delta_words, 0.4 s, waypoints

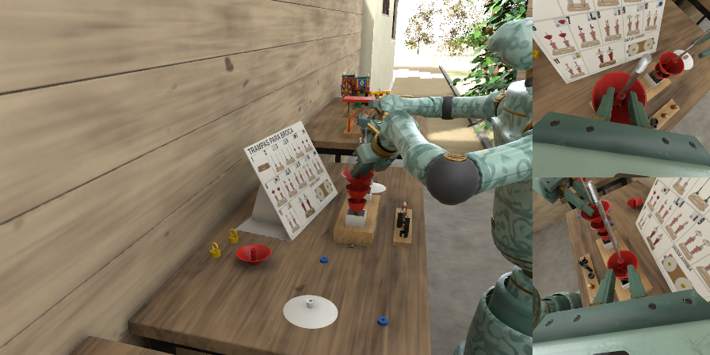R 335 396 1388, -44 59 -67, -83 1 55, 23. L 256 394 1172, -31 73 61, 89 1 45, 25. Base. Camera 1344, -1 33 95, 100 2 0

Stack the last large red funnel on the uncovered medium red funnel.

R right 0 tipaway 0 L right 7 up 17 near 13 tipaway 0 B500500500
